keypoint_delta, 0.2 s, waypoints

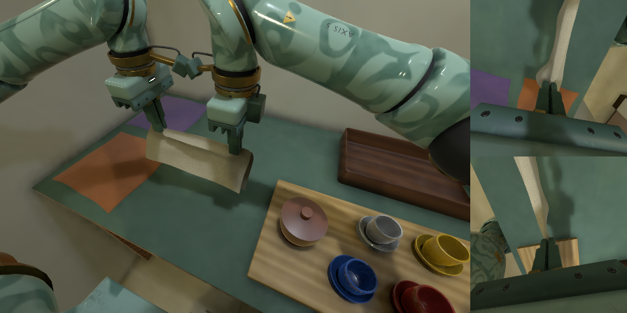R 0 251 259, -1 100 -1, 37 2 93, 2. L -170 249 328, 0 100 1, -37 1 -93, 3. Base. Head 22 47. Camera 448, 0 73 68, 100 0 0

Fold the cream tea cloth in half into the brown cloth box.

R500500500502501504498500496 L500500500501500504498500496 B500500500
